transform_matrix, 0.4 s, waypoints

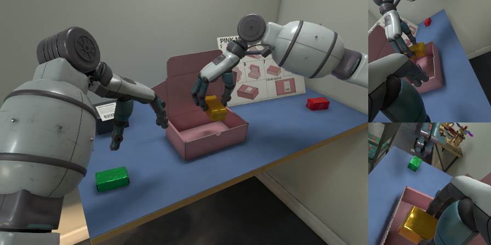R 852 -75 145, -1 0 -100, 22 98 0, 47, tips 22 23 153, 30 90 155, 6 91 155. L 765 207 176, 1 0 -100, -24 97 -1, 119, tips 21 14 152, 29 -130 153, 6 -130 154. Base. Camera 252 357 541, 74 -40 -54, -47 -88 0
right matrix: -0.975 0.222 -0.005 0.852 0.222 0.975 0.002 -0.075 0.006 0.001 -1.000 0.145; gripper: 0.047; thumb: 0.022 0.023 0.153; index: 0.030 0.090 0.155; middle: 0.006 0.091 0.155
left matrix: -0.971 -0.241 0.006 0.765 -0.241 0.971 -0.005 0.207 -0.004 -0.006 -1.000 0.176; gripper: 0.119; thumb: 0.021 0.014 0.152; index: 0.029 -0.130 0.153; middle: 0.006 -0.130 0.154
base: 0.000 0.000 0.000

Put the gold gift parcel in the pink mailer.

right matrix: -0.988 0.156 -0.006 0.853 0.156 0.988 0.002 -0.065 0.007 0.001 -1.000 0.143; gripper: 0.032; thumb: 0.023 0.038 0.151; index: 0.030 0.082 0.153; middle: 0.006 0.085 0.153
left matrix: -0.971 -0.241 0.006 0.765 -0.241 0.971 -0.006 0.208 -0.004 -0.008 -1.000 0.176; thumb: 0.022 0.014 0.153; index: 0.029 -0.130 0.154
